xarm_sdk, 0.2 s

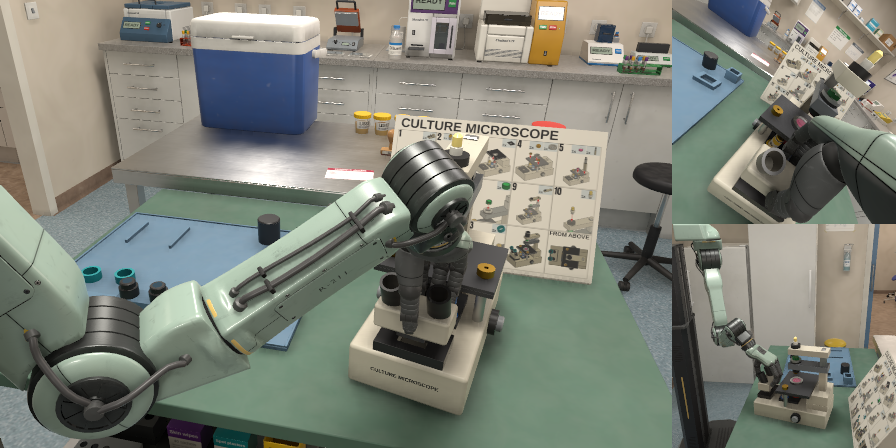R 357 -495 139, 2 0 -100, 91 -40 2, 48, tips 20 22 149, 27 89 150, 5 89 150, -16 89 145. Camera -233 -367 561, 89 -2 -45, -1 -100 3
arm.set_servo_cartesian([357.4, -495.1, 139.4, 179.1, -0.3, 66.2])
arm.set_gripper_position(353)
arm.move_thumb(20.3, 22.0, 148.7)
arm.move_index(27.3, 89.0, 149.8)
arm.move_middle(5.1, 89.0, 149.8)
arm.move_ring(-15.9, 88.5, 145.4)

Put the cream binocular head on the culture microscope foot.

arm.set_servo_cartesian([357.0, -495.8, 137.6, 179.4, -1.1, 66.2])
arm.set_gripper_position(246)
arm.move_thumb(20.6, 54.0, 140.7)
arm.move_index(26.9, 70.6, 145.7)
arm.move_middle(5.4, 79.9, 147.6)
arm.move_ring(-16.3, 83.8, 144.9)
